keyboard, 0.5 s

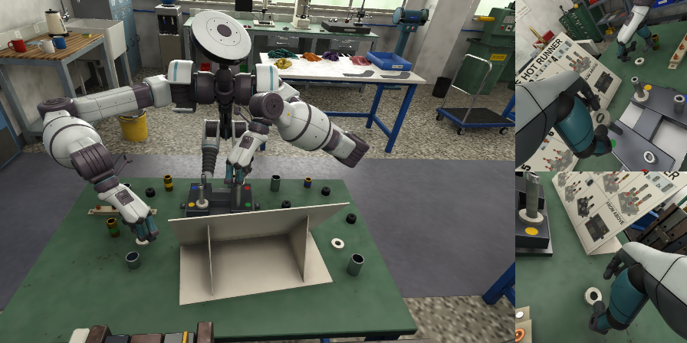R -308 678 591, 0 100 0, 81 0 -59, 31, tips 23 22 135, 24 93 137, 9 54 93. L -23 567 723, 0 100 0, 43 0 90, 18, tips 24 -31 134, 25 -84 135, 9 -55 81. Base. Camera 717, 4 58 81, 100 -6 0

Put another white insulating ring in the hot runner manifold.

R> a1 f33 w1 L> d1 f17 w2 i3 l2 x4
